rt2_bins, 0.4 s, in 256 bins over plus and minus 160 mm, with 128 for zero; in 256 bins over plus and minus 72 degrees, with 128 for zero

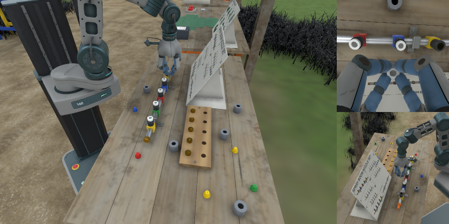R 289 396 145, -8 6 -100, -1 100 6, 16, tips 0 -17 157, 17 0 157, 0 19 157, -18 0 156. Base. Camera 943 -108 588, -61 46 -65, 61 79 -2

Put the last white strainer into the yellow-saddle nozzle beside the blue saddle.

0 69 166 127 128 128 128 253 128 128 128 128 128 128 128 128 128 128 128 128 128 128 128
